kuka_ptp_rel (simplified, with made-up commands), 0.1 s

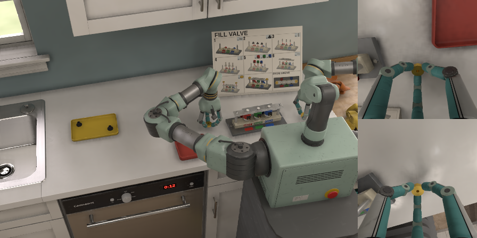R joints 104 43 -110 113 -112 92 2, 457 -208 36, 0 0 -100, -78 -62 0, 21, tips 0 -17 146, 15 10 146, -17 10 147. L joints 78 43 -73 108 -140 126 138, 479 213 36, -1 0 -100, -48 88 0, 21, tips 0 19 146, 16 -8 146, -17 -9 147. Torso joints 370. Base. Camera -803 542 1312, 72 -11 -69, -17 -99 -2

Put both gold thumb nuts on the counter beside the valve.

R: GRIP(5.9)
L: GRIP(6.3)
